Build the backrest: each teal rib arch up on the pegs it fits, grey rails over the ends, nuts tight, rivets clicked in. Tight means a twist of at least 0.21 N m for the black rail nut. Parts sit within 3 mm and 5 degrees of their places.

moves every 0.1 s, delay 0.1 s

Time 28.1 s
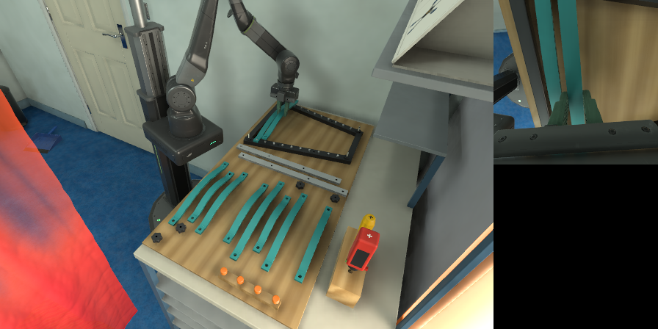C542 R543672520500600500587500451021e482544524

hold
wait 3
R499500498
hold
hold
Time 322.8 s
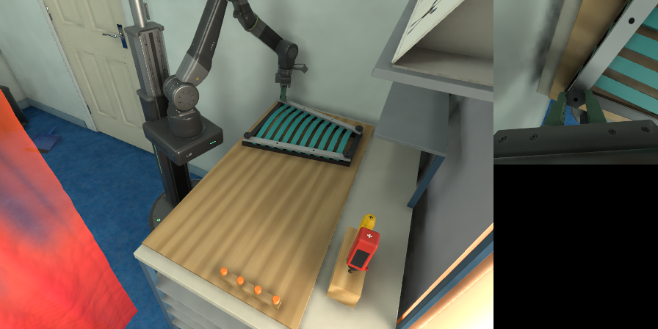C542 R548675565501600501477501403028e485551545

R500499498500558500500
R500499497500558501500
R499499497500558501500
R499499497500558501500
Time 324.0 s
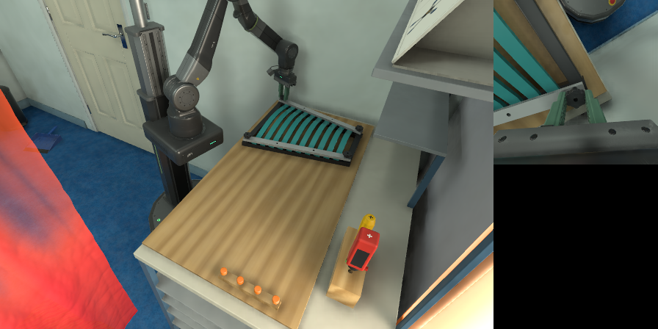C542 R549675565501600500462501592028e485551545

R498499497501558501500
R498499498501558500500
R498499498501557500500
R498499498502553500515
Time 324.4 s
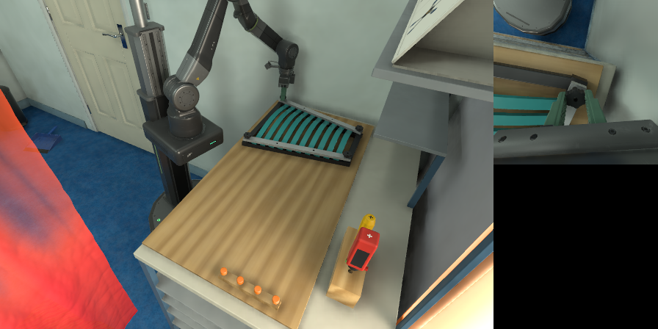C542 R549675565500600499543501590028e486551546

R498499498502535500510
R498499498501514500500
hold
hold
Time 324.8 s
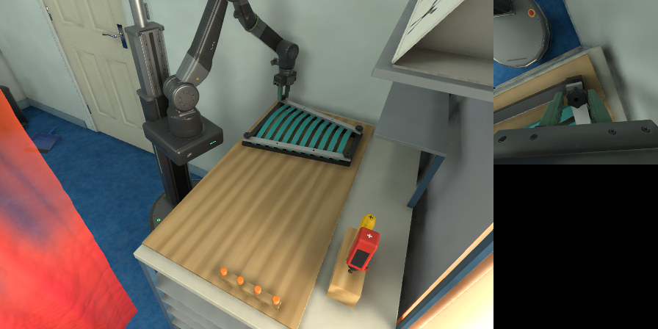C542 R548675564500600500576500566038e486551545

hold
hold
hold
R499499500500477500500
R499499500500454500500
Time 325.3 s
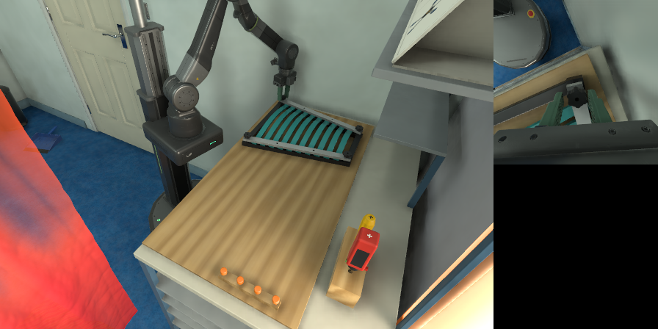C542 R548675565500600500567500574038e486551545

R499499500500444499500
R500500499500444499500
R500500499500444500500
R500499499500444500500
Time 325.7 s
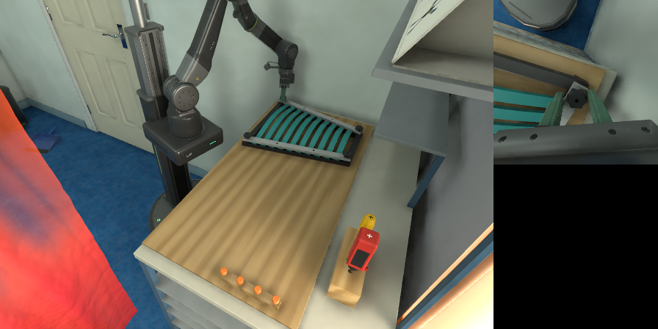C542 R548675565500600501490499600038e486551545

R499499499500443500500
R499499499500443499500
R499500500499444499500
R499500500499444500500
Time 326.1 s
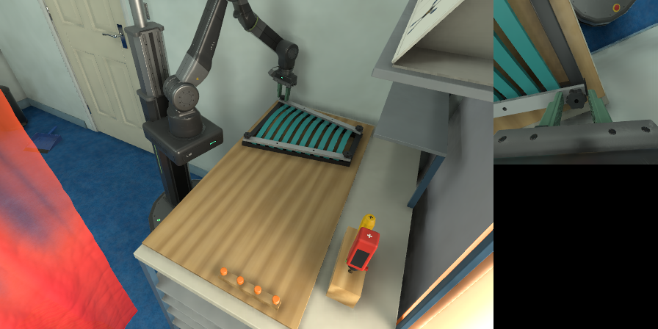C542 R548675565501600500419500559038e485550545

R499500499500444500500
R500499499500444500500
R500499499500443499500
R499499500500443499500
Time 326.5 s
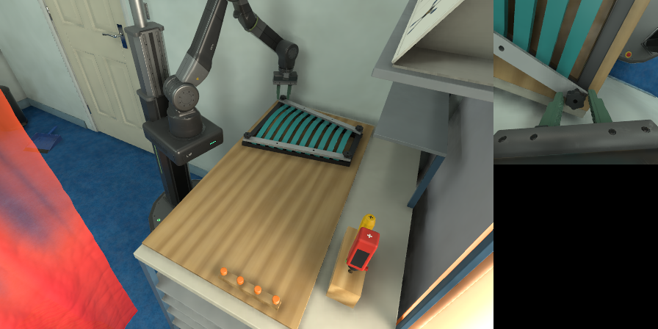C542 R549675565500600500402501479038e486551545

R499499499500444500500
R499499499500444500500
R500500499500444500500
R499500499500444499500
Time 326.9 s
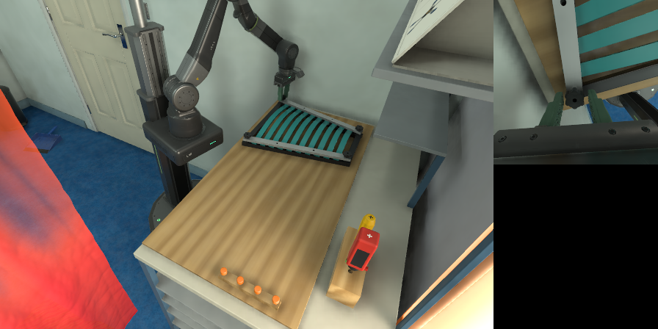C542 R548675565500600501449501414038e486551545

R499500499500443499500
R499499499500447499462
R500499500500467500500
R500499500500488500500
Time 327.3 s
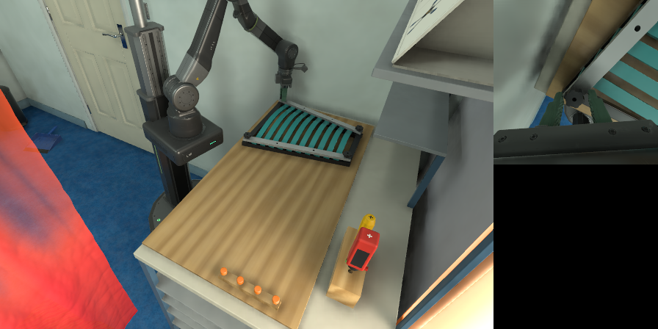C542 R548675565500600501517501401038e486551545

hold
hold
hold
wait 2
R499499498500525500500
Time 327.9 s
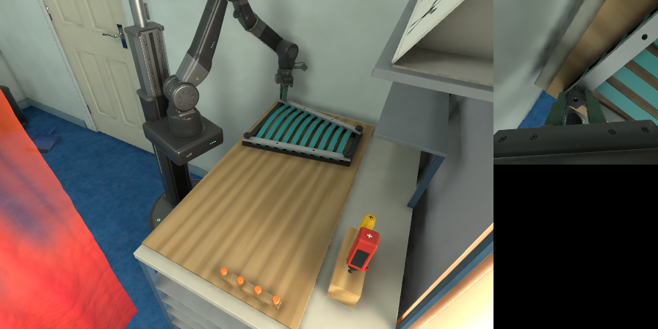C542 R549675565500600501519501402028e486551545

R499499498500550500500
R499499498500560500500
R499499498500561501500
R499499498500561501500
